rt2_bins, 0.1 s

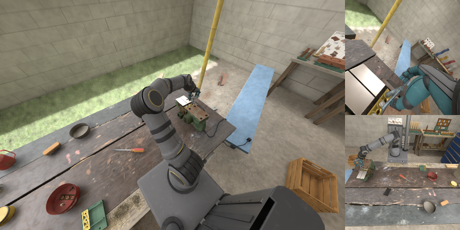R 380 -372 1005, 0 1 -100, -4 -100 -1, 48, tips 10 9 104, 20 70 106, 6 71 105. Base. Head -38 52. Camera -1 111 1559, 49 -39 -78, -62 -78 0

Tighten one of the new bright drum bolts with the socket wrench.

0 128 129 127 128 128 166 160 128 130 128 128 127 128 128 127 128 128 128 128 128 128
